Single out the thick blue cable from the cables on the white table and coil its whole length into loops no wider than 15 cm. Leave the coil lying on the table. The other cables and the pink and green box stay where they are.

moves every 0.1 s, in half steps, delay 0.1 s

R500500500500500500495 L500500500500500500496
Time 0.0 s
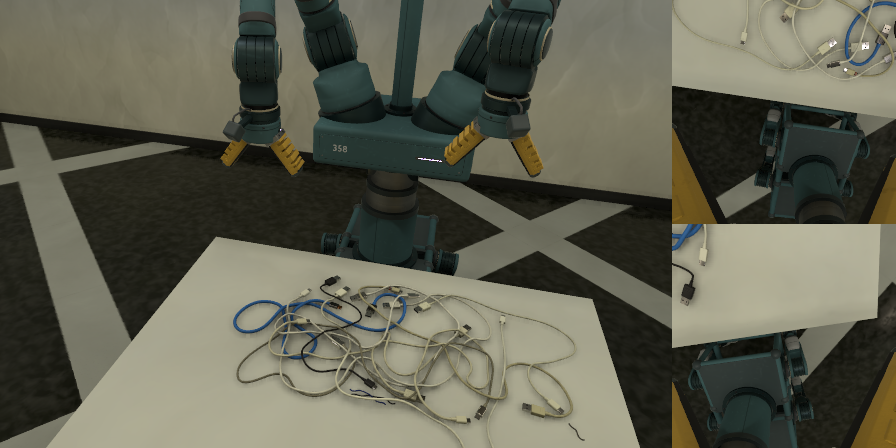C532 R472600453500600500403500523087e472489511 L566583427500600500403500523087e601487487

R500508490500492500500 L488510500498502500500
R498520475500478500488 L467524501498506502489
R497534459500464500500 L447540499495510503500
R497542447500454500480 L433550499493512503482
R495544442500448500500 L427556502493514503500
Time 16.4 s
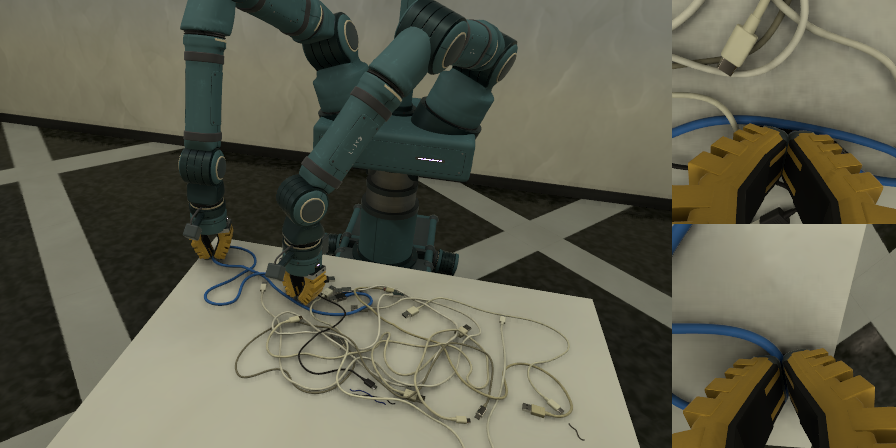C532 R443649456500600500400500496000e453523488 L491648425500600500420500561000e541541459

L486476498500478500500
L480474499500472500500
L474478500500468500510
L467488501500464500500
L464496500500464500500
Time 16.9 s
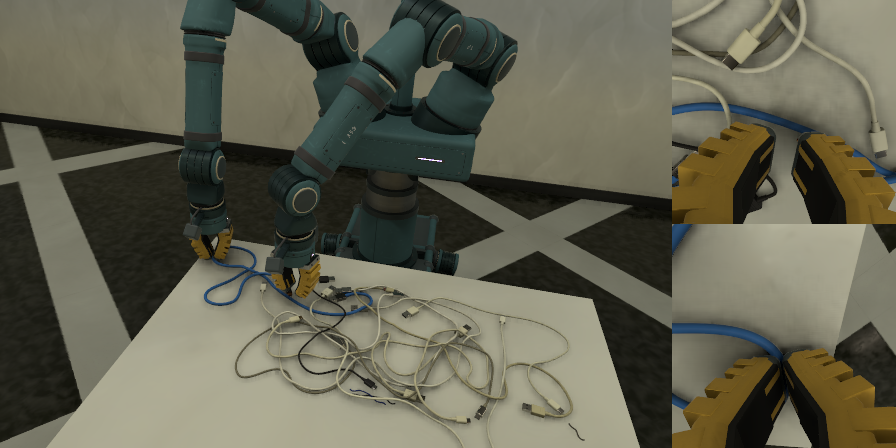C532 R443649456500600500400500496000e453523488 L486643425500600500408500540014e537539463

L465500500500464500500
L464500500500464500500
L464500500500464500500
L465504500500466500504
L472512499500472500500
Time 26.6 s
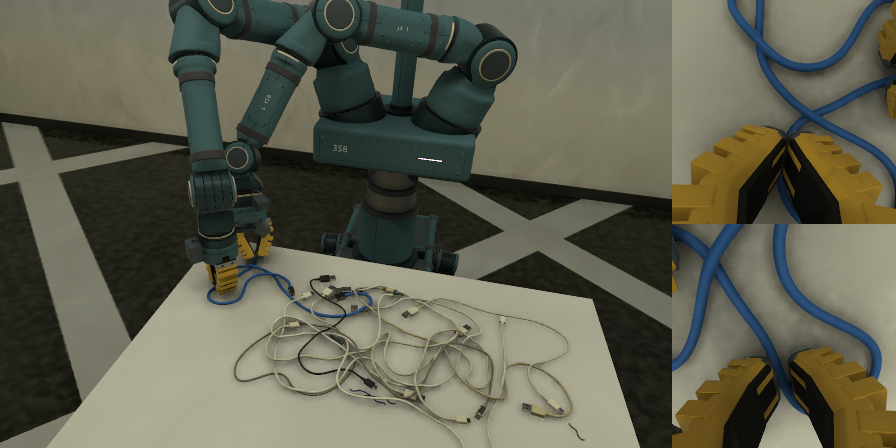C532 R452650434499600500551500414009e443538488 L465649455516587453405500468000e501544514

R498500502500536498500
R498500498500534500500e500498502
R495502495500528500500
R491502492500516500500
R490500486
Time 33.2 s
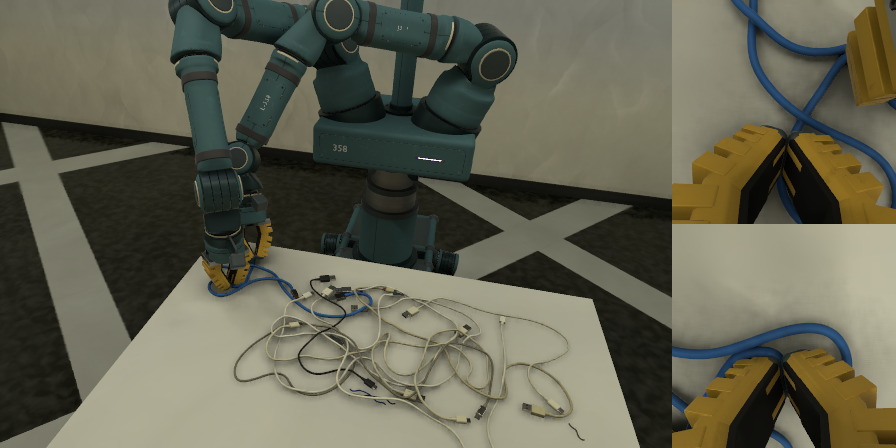C532 R455650435500600502420501440000e443538488 L465649455516586452405500468000e501544513

hold
hold
hold
R499500496498466500510
R499500494496432499517
R495500495498418500500
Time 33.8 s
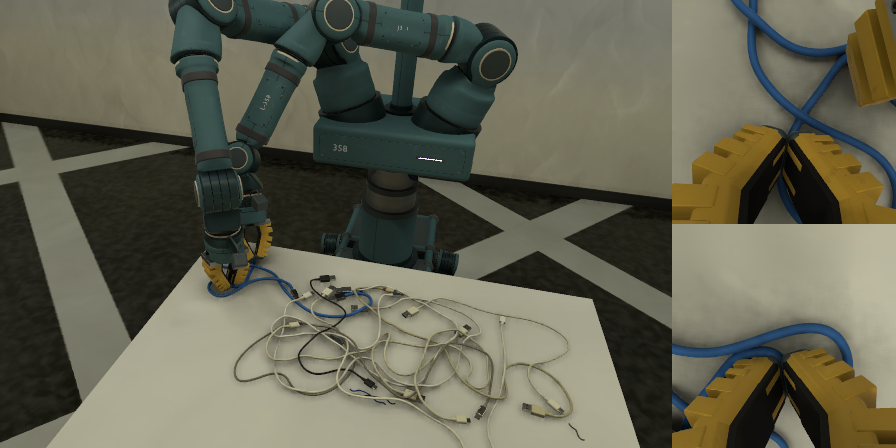C532 R455650434500600501431500428000e442538489 L465649455516586452405500468000e501544513

R493498495498414500519
R493496495500420500500
R493490493500428500514
R496478489500440500500
R499466484500448500500
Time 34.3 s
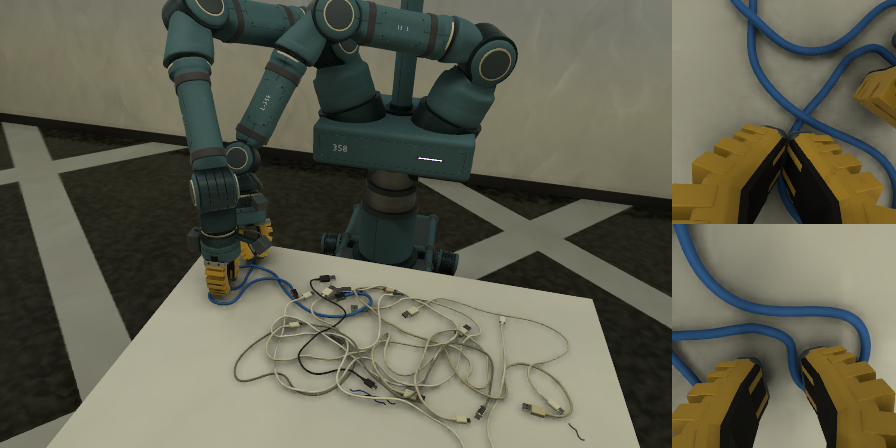C532 R453648433500600500497500400023e438541492 L465649455516586452405500468000e501544513

R500462476500444500500e490502509
R499464467500434500500
R502474464500430500500
R504482462500430500500
R504486464500438500500
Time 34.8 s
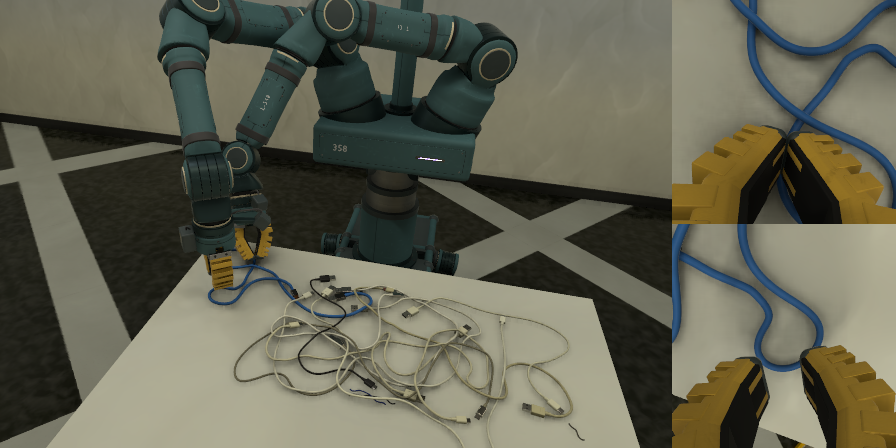C532 R453640426500600500548500412023e437542493 L465649455516586452405500468000e501544513

R503488468500444500500
R502492476500456500500
R501494482500468500500
R502498490500482500500
hold
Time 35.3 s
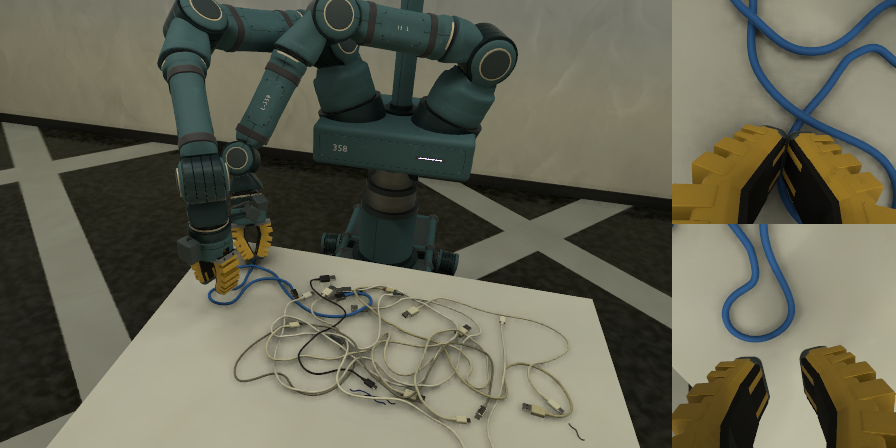C532 R454637418500600500583500445023e439546490 L465649455516586452405500468000e501544513

hold
R500504502500518500500
R500510502500536500500
R498514502500550500500e503504496
R498516502500560500500e502504498
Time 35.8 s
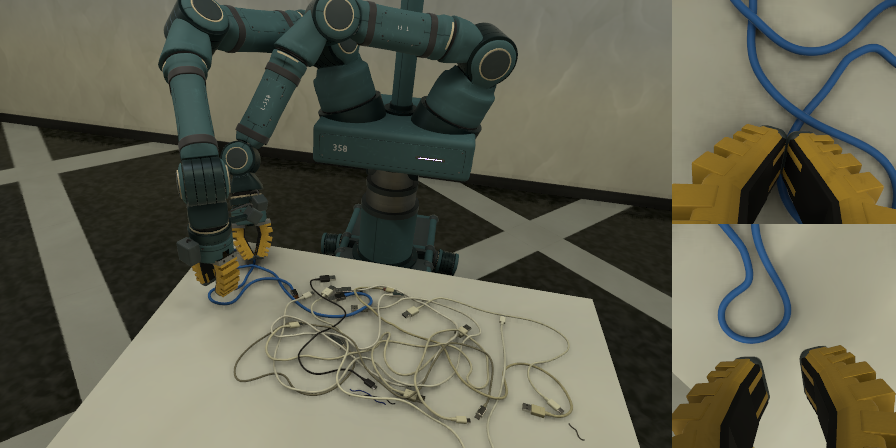C532 R454638418500600500573500432023e439546489 L465649455516586452405500468000e501544513

R497518504500566500500e505502495
R499518504500566500500e507498495
R499516504500566500500e507498493
R499518504500564500500e507500493
R497520504500556500500e508504491
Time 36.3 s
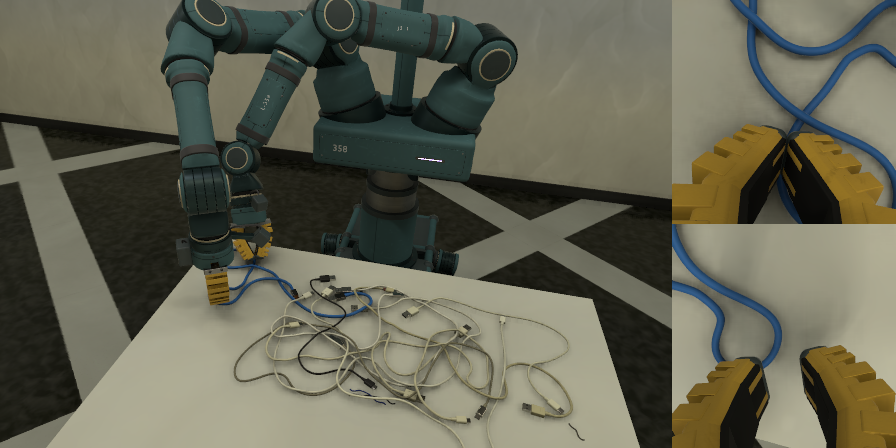C532 R454642419500600500526500403023e440546488 L465649455516586452405500468000e501544513

R499526504500546500500e501514496
R500530502500526500500e492530501
R500532500500510500500e489536502
R498524500e491526505
R500512500500500500477
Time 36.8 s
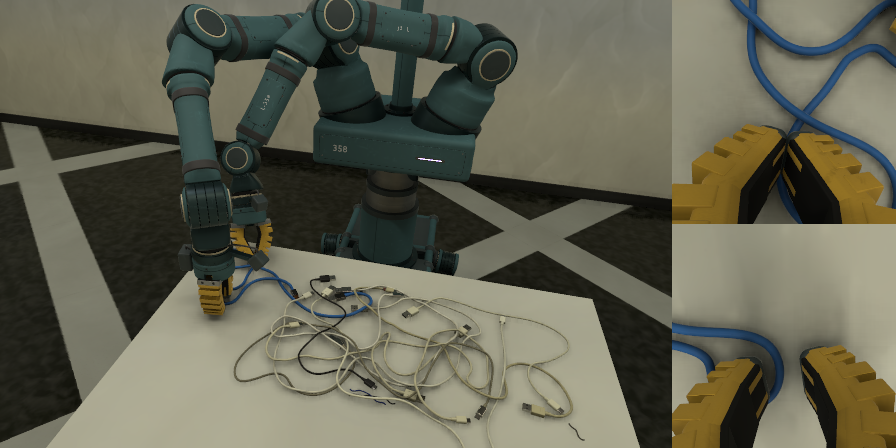C532 R454650420500600500491500400023e440552487 L465649455516586452405500468000e501544513

R500510502
R500512500
R500514500
hold
R500512500
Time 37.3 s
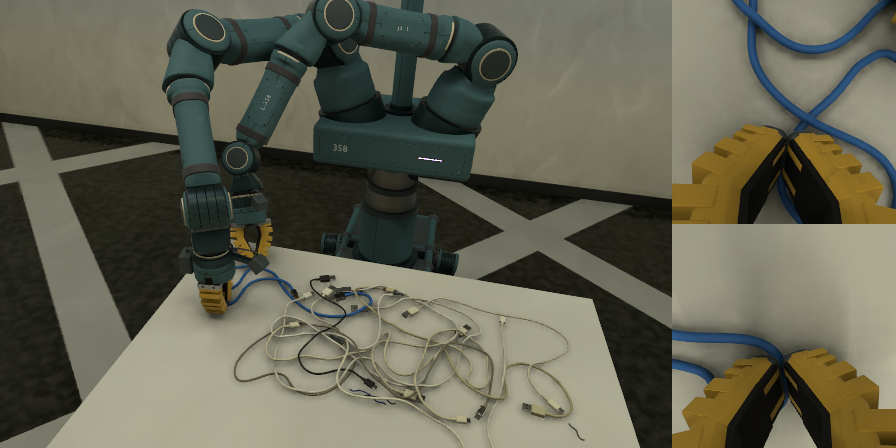C532 R454650420500600500491500400000e440553487 L465649455516586452405500468000e501544513

hold
hold
R500496500500502500500
R498478498500506500500
R499456496500510500500
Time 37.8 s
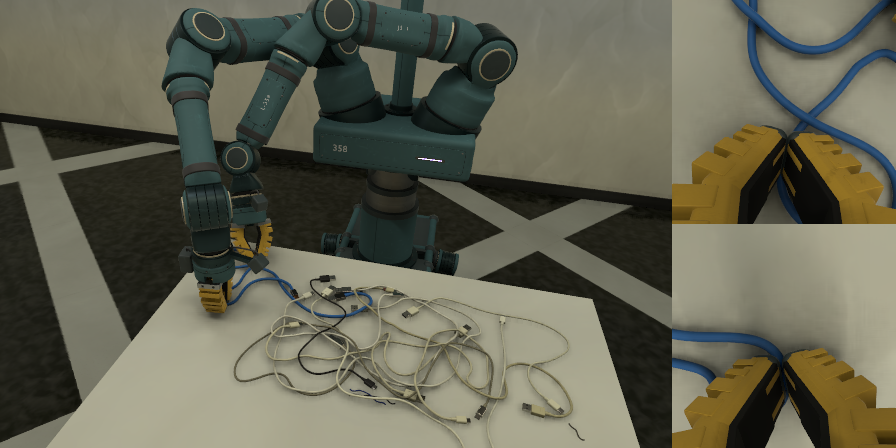C532 R454649420500600500490500401000e439553487 L465649455516586452405500468000e501544513

R497446495500516500500
R493464495500532500500
R487486492500546500500
R486494490500550500500
R485494491500550500500
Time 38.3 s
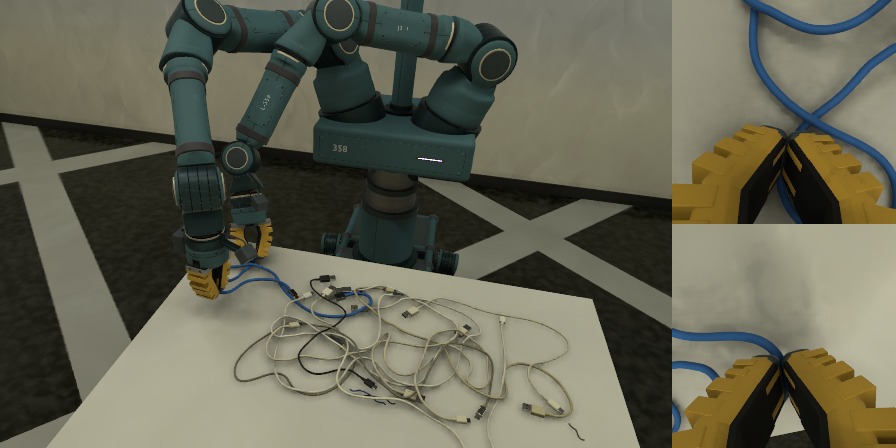C532 R452641418500600500462500408000e440546488 L465649455516586452405500468000e501544513

R485496491500552500500e503502496
R484496489500552500500e503504496
R483498491500552500500e505500497
R485496491500552500500e505500495
R487500490500552500500e503506496
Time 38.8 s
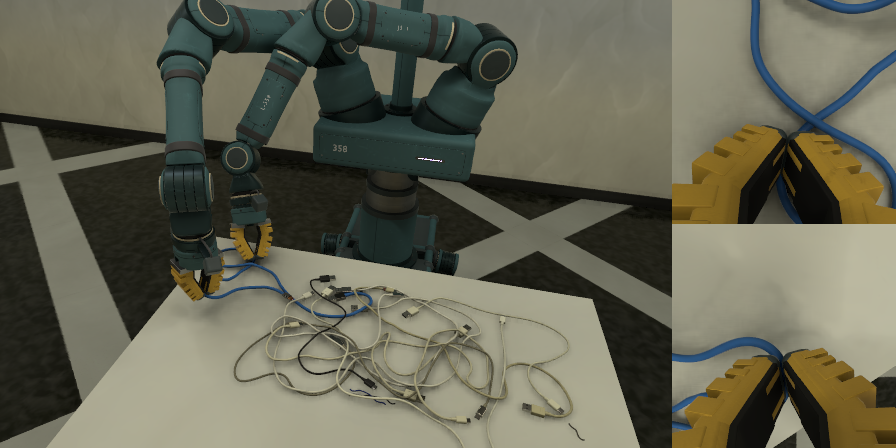C532 R447639416500600500422500437000e441546487 L465649455516586452405500468000e501544513

R491506490500552500500e496518499
R491510492500552500500e489526504
R491510492500552500500e492526501
R491510492500550500500e493522503
R493510493500550500500e494524501
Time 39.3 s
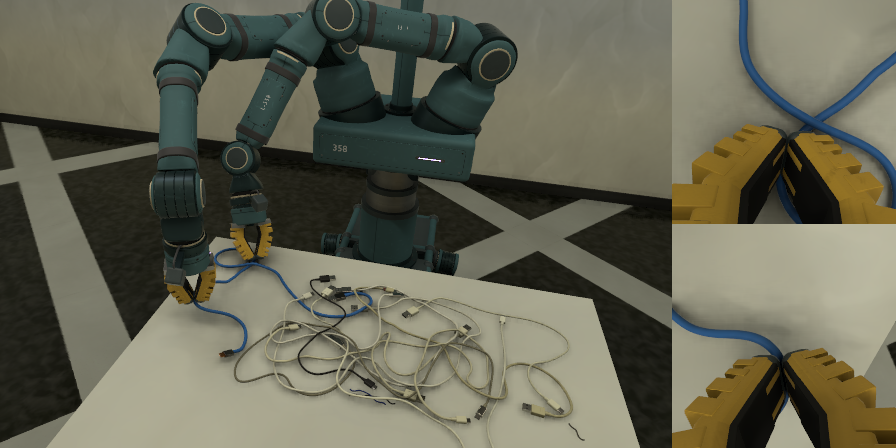C532 R445641413500600500402500482000e440550487 L465649455516586452405500468000e501544513

R493510495500546502500e493522503
R495508495500538502500e496520499
R497506495500530500500e498516498
R495504495498524500500
hold
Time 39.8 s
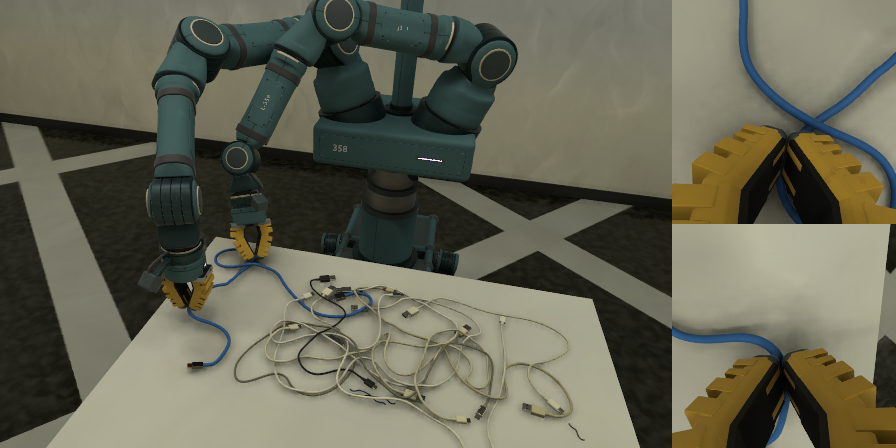C532 R443643412500600500402500519000e439556487 L465649455516586452405500468000e501544513

R500500498500504500500
R500500498
hold
hold
hold
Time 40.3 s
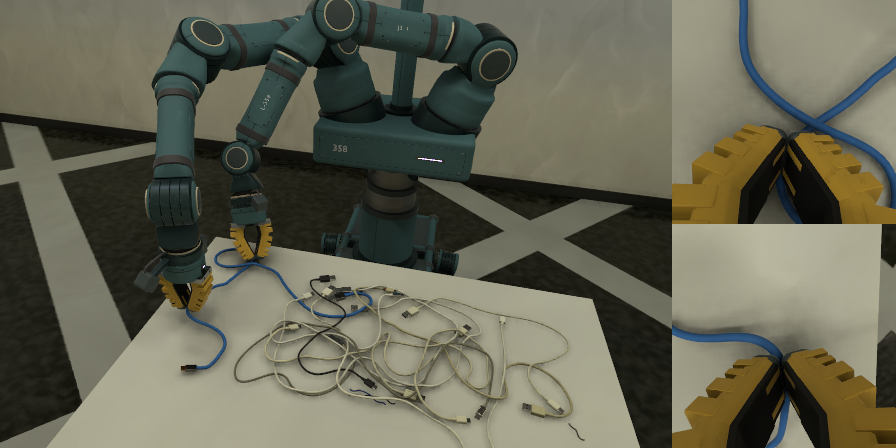C532 R443643412500600500403500523000e439556487 L465649455516586452405500468000e501544513

R502504500500514500500
R506510501500532500500e498512498
R510512500500546500500e498514502
R512514500500554500500e498516502
R512514502500556500500e498514500
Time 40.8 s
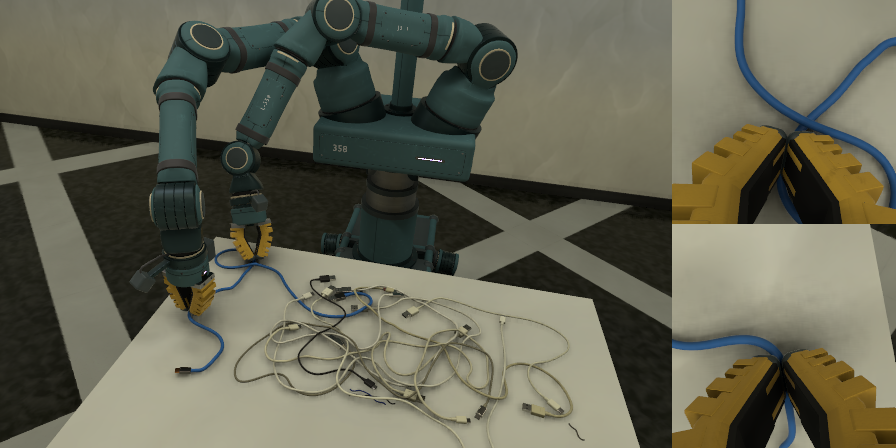C532 R445645412500600500412500547000e439558487 L465649455516586452405500468000e501544513

R514516502500560500500e498516502
R520514501500560500500e500516498
R524512500500560500500e500516500
R527508498500558500500e502512498
R526510500500558500500e500514500
